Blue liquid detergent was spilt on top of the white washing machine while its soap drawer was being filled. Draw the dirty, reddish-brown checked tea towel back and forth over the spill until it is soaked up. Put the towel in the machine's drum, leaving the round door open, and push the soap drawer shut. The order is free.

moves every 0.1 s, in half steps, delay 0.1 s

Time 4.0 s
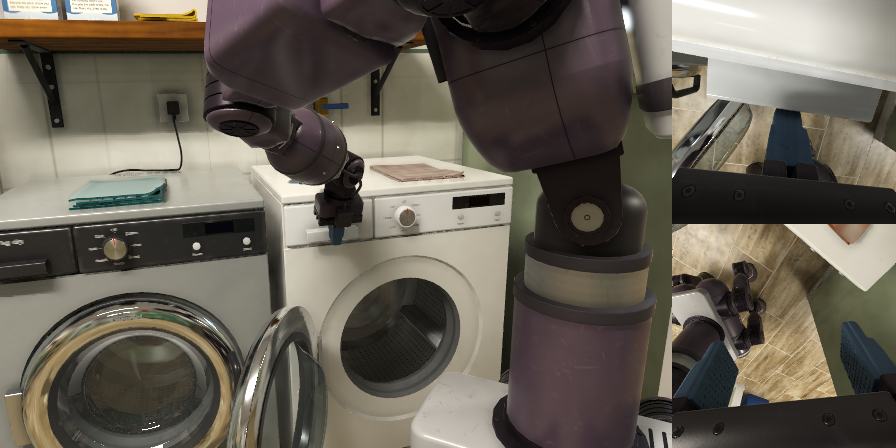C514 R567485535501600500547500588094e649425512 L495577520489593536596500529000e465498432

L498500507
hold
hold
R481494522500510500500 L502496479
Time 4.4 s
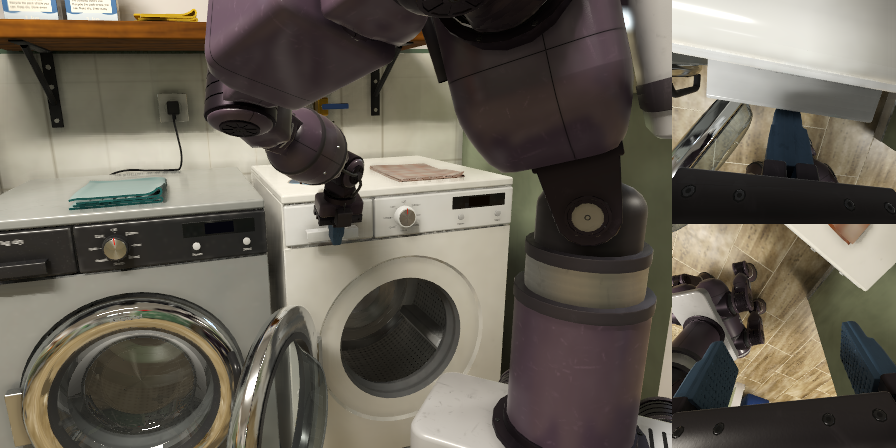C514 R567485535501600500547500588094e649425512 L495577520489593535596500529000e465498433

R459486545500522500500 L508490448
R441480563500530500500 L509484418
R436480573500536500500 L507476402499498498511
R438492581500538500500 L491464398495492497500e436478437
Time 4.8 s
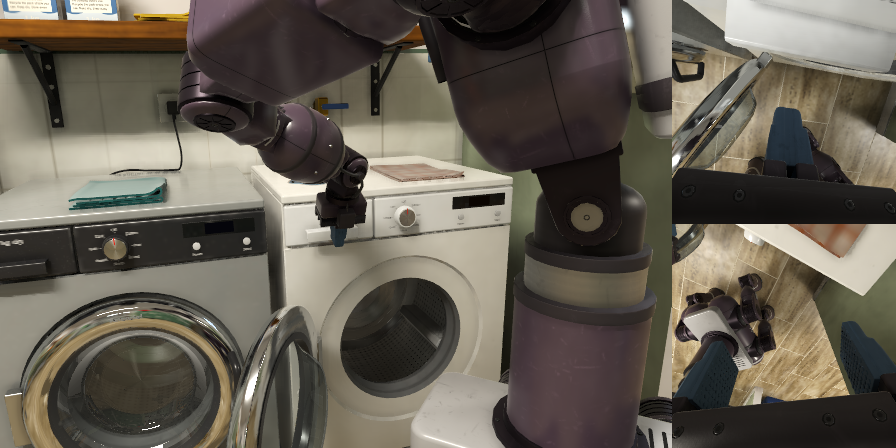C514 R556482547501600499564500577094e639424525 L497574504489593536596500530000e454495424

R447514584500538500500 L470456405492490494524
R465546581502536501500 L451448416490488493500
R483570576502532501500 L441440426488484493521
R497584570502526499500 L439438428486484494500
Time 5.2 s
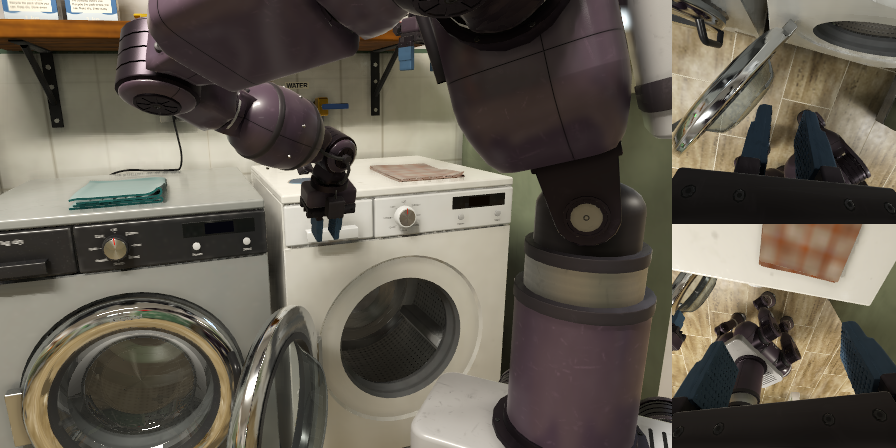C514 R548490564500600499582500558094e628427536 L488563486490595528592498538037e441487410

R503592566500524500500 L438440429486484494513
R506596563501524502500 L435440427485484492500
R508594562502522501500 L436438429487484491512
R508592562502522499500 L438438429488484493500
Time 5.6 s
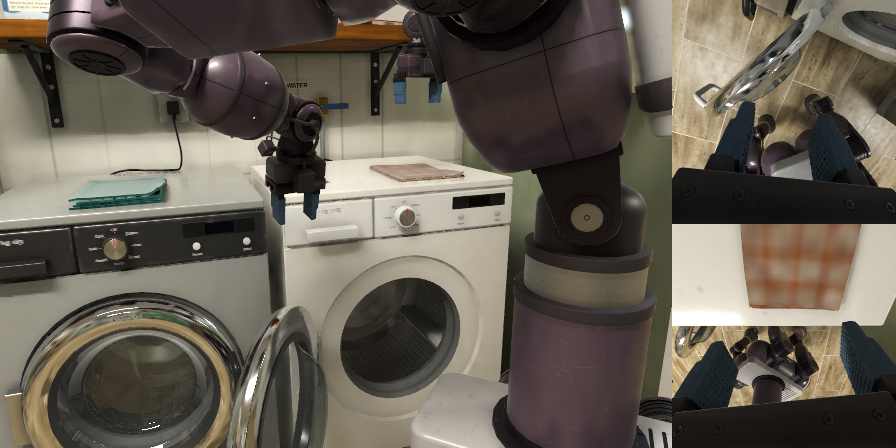C514 R549507577500600499590501544094e623431542 L476551473492598519588498548057e434478399

R505594561502522499500 L438440429486484494513
R504598557502520499500 L436438429485484492500
R505602546502518499500 L438438429487484491513
R504604528 L438438429488484493500
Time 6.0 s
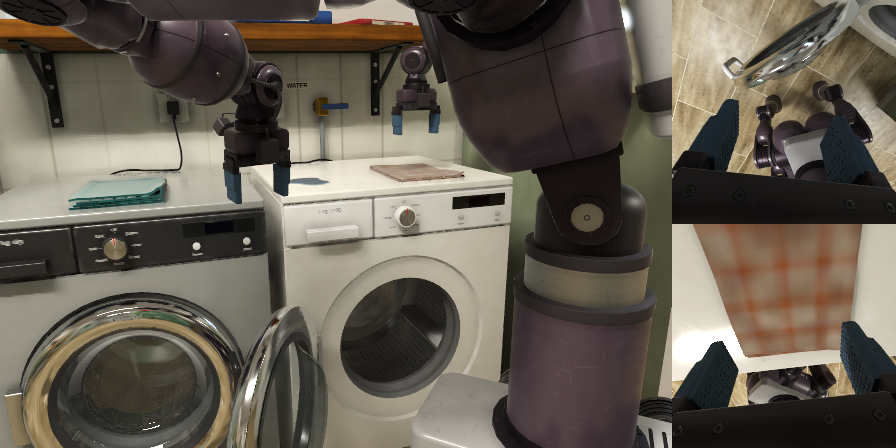C514 R549527589501600499596500529094e616439549 L462539458496599509582498558082e429467381

R504604513502504501500 L440440430488484493506
R503586503 L450452444488488493500e501460439
R502562499 L465466460491492496500e503470460
R500544500 L482482480496494499500e503484480
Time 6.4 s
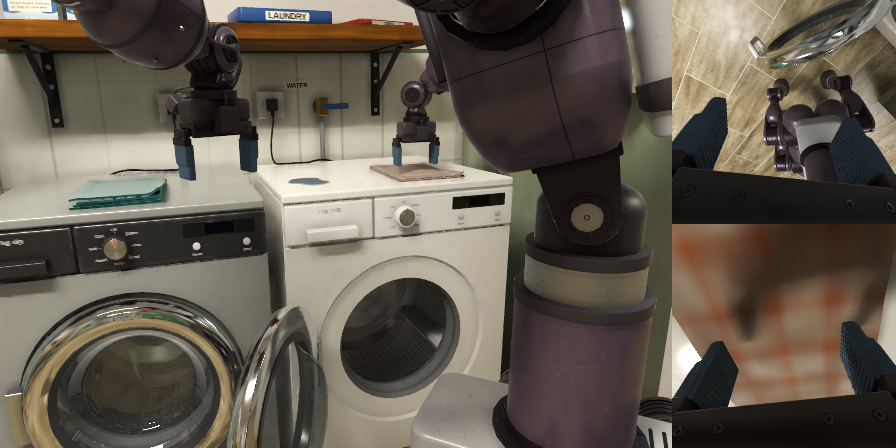C514 R550548592500600500597500526094e609449556 L450527444500600501575500566094e428456363

R500534500
R500520500500500500500
hold
R500516500
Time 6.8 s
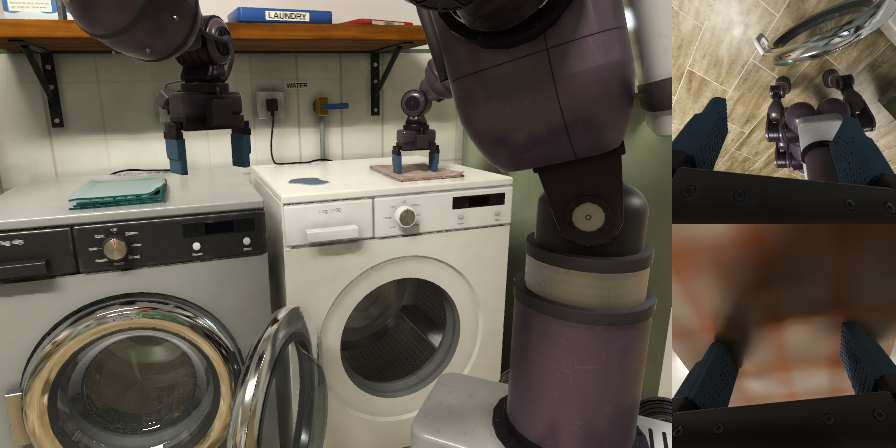C514 R550551592500600500597500526094e608451556 L450526443500600500574500567094e428455363

hold
L501498502
hold
R500514500500500500490
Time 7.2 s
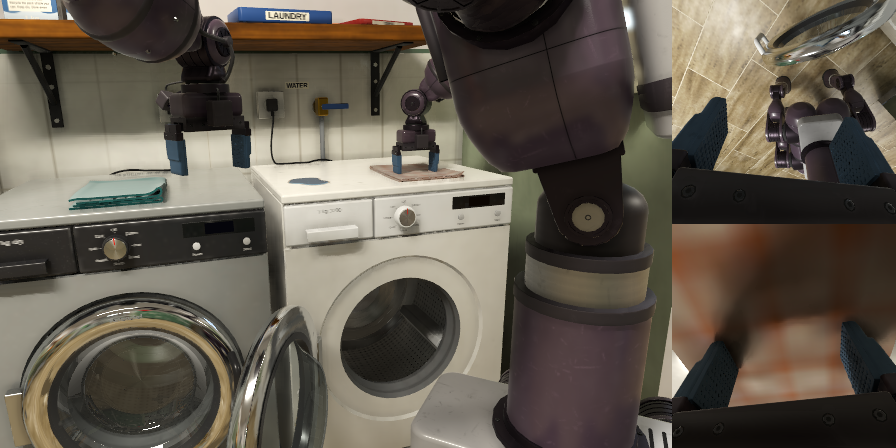C514 R550551592500600500597500526094e608451556 L450526443500600500574500567094e428456363

R501508498500500500490
R501506498500500500490
R501506496
hold
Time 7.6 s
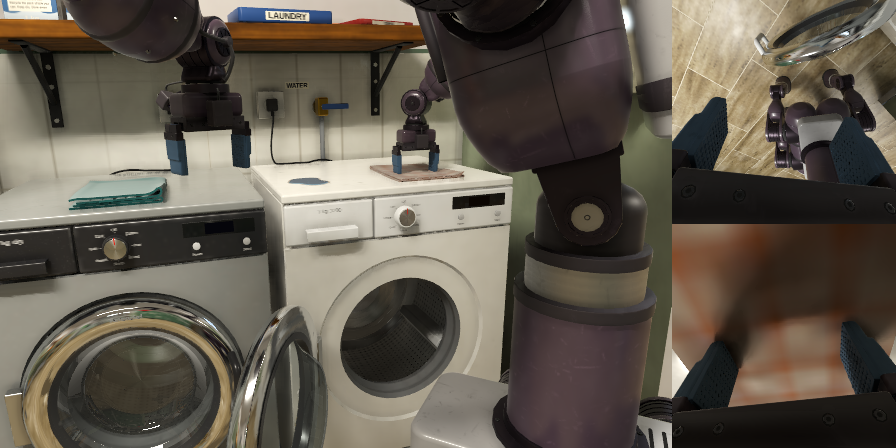C514 R550551592500600500597500526087e608451556 L450526443500600500574500567094e428456363

R503506495498500501490
R503506495498500501490
R503506495500500500490
R501506496500498500490
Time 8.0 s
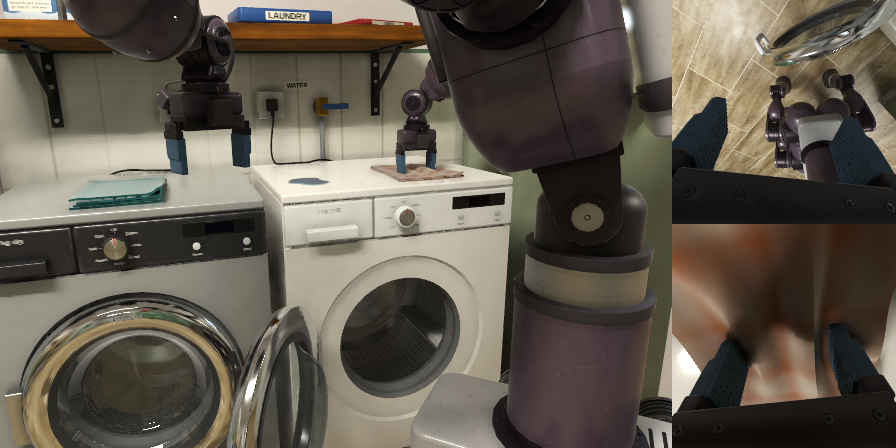C514 R550551591500600500597500526065e608450556 L450526443500600500574500567094e428456363

R501506498500498500490
R501506498498500499490
R501506498498500499490
R499506498500500500490
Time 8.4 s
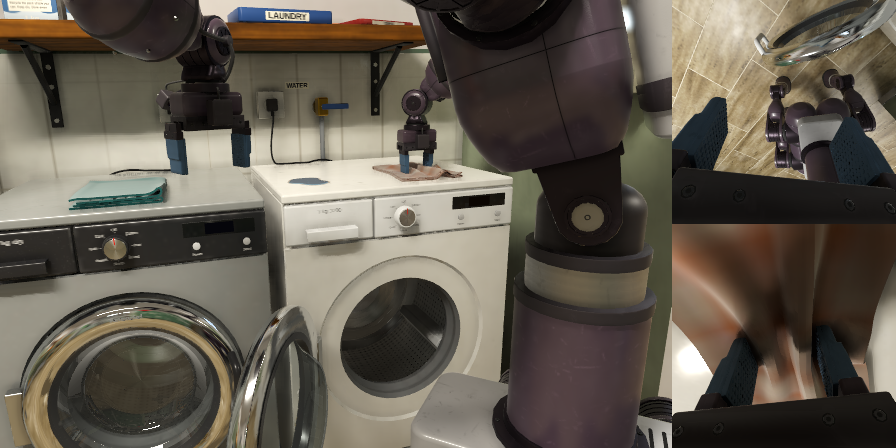C514 R550551590500600500597500526046e608451556 L450526443500600500574500567094e428456363

R500506500500500500490
R502506499500500500490
R502508499500500500490
R502506499500500500490
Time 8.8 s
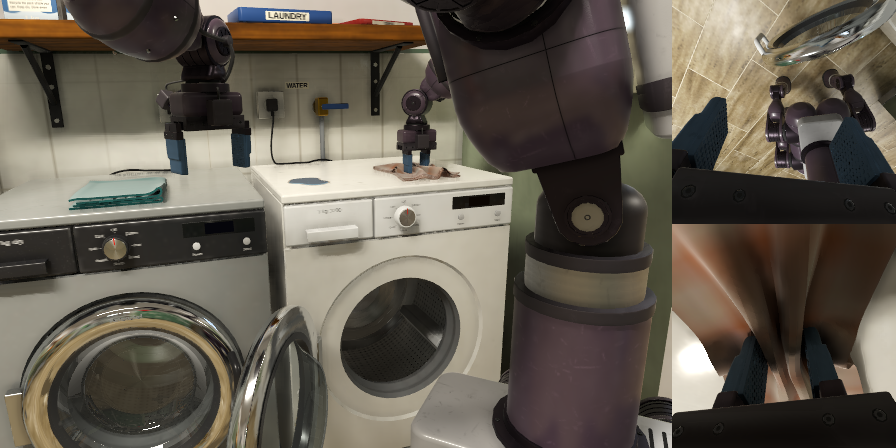C514 R550551591500600500597500526027e609450556 L450526443500600500574500567094e428456363

R500506500500500500490
R500508500500500500490
R499508498498498501491
R499508498498498499491
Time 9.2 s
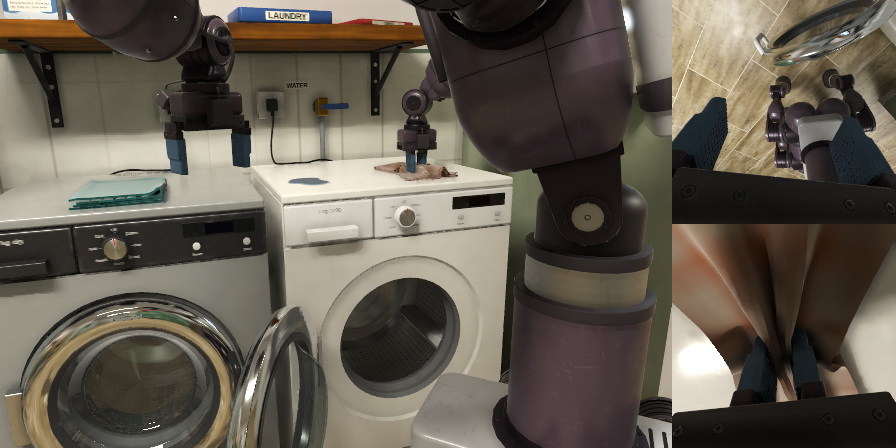C514 R550551591500600500597500526011e609450556 L450526443500600500574500567094e428456363

R499508498499500498495
R501508498500500500495
R502504499500500500495
R502480499500500500495
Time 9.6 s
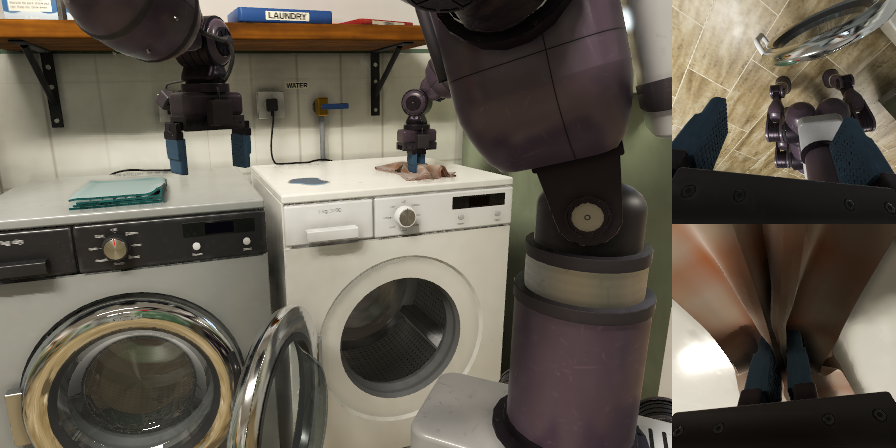C514 R550551591500600500597500526009e608450556 L450526443500600500574500567094e428456363

R498450499
R486418494
R469410488
R440436480
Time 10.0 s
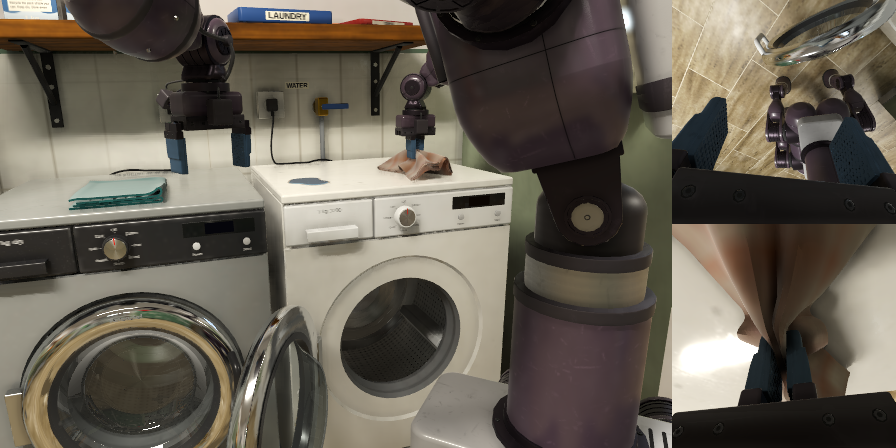C514 R548538590500600501597500526009e611446554 L450526443500600500574500567094e428455363

R413470473498498499500
R397490469
R395492468e439534526
R396494466501498502500e434532525
